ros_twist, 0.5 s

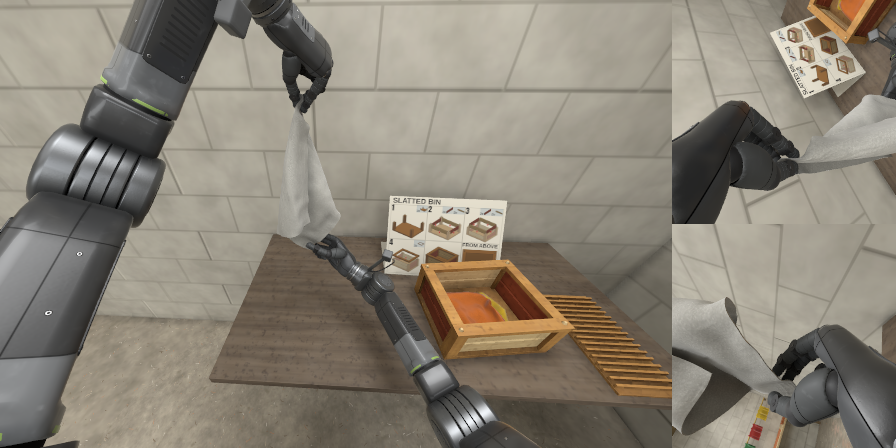R 547 97 275, -18 88 44, 98 20 0, 15, tips 15 30 124, 23 62 125, 6 59 125, -10 40 66, -21 39 60. L 555 92 612, 56 29 -78, -22 96 20, 0, tips 15 -39 125, 24 -51 126, 2 -47 125, -10 -43 56, -22 -42 51. Base. Head 3 35. Camera 83 5 672, 81 4 -58, 5 -100 0

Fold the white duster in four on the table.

right_twist: {linear: {x: 0.000, y: 0.000, z: 0.000}, angular: {x: 0.00, y: 0.00, z: 0.00}}
right_gripper: {position: 0.001}
right_thumb: {thumb_x: 0.001, thumb_y: 0.012, thumb_z: 0.000}
right_index: {index_x: 0.000, index_y: -0.012, index_z: 0.000}
right_middle: {middle_x: 0.000, middle_y: -0.016, middle_z: -0.001}
right_ring: {ring_x: 0.000, ring_y: 0.000, ring_z: 0.000}
right_little: {little_x: 0.000, little_y: 0.000, little_z: 0.000}
left_twist: {linear: {x: 0.000, y: 0.000, z: 0.000}, angular: {x: 0.00, y: 0.00, z: 0.00}}
left_gripper: {position: 0.000}
left_thumb: {thumb_x: 0.000, thumb_y: 0.000, thumb_z: 0.000}
left_index: {index_x: 0.000, index_y: 0.000, index_z: 0.000}
left_middle: {middle_x: 0.000, middle_y: 0.000, middle_z: 0.000}
left_ring: {ring_x: 0.000, ring_y: 0.000, ring_z: 0.000}
left_little: {little_x: 0.000, little_y: 0.000, little_z: 0.000}
cmd_vel: {linear: {x: 0.000, y: 0.000}, angular: {z: 0.000}}
head: {pan: 0.00, tilt: 0.00}
